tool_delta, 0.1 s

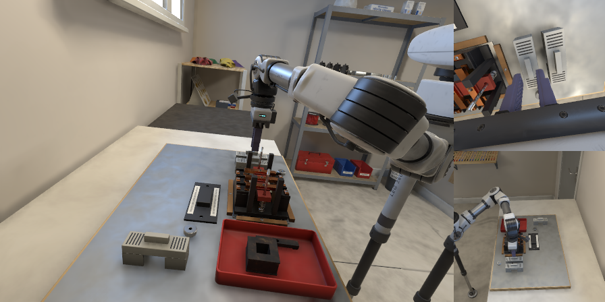R 112 244 666, 0 100 0, 4 0 100, 22. Base. Camera 364, 4 38 93, 99 -10 0

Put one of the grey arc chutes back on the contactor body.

R500500506
